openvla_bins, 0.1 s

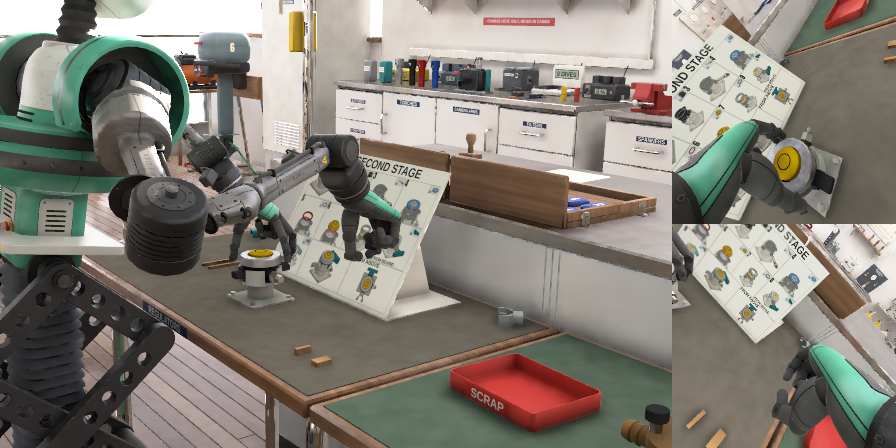R 47 63 1430, -1 98 21, 65 -15 75, 5, tips 17 32 106, 18 62 108, 7 43 74, -10 40 66, -21 39 59. L -148 60 1722, -1 97 24, -100 -2 3, 92, tips 15 7 124, 24 -100 125, 7 -101 125, -10 -40 66, -21 -39 60. Base. Camera 545, 1 -97 -23

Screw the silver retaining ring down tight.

128 128 128 128 128 128 14 128 128 128 128 128 128 128 128 128 128 128 128 128 128 128 128 128 128 128 88 118 246 128 128 128 128 128 128 128 128 128 128 128 128 128 128 128 128 128 128
